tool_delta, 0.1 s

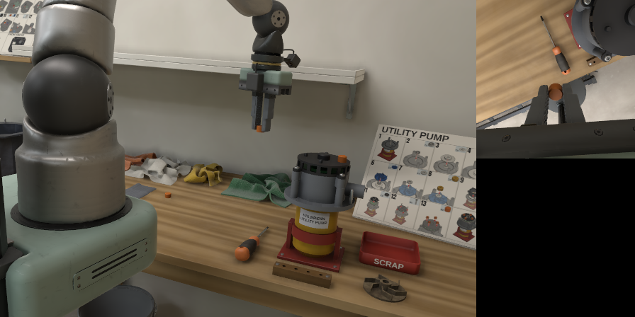R 61 150 887, -1 100 0, 74 1 -67, 18. Base. Camera 448, 2 25 97, 100 -7 0

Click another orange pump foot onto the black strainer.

R539533462500500506483 B500500500
